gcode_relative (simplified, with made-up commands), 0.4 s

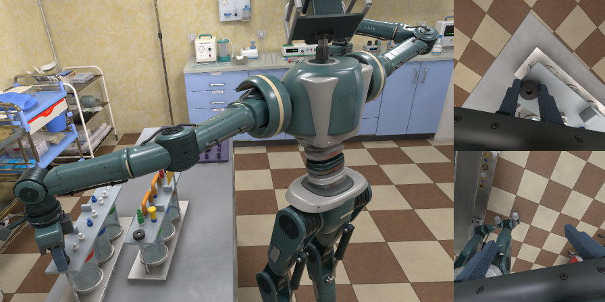R 281 -385 340, 0 0 -100, 0 -100 0, 110. L 52 808 165, 0 1 -100, 99 -13 0, 29. Base. Camera -660 777 731, 75 -47 -46, -55 -83 -5

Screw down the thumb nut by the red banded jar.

T2 G91 G1 X-1.2 Y1.2 Z-0.1 A0.0 B-0.2 C5.5 S22.3
